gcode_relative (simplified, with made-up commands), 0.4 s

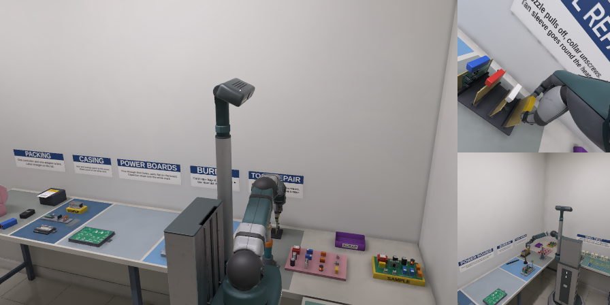R 19 757 103, 0 0 -100, -3 100 0, 21, tips 15 21 124, 15 71 126, 6 44 72. Base. Camera 319 -878 969, -31 90 -29, 95 32 -3

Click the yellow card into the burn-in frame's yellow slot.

G91 G1 X-0.1 Y-0.1 Z26.1 A0.0 B0.0 C0.0 S5.9
M100 (thumb) -0.1 1.9 -0.7
M100 (index) 0.4 -2.5 -1.3
M100 (middle) 0.1 0.1 -4.4
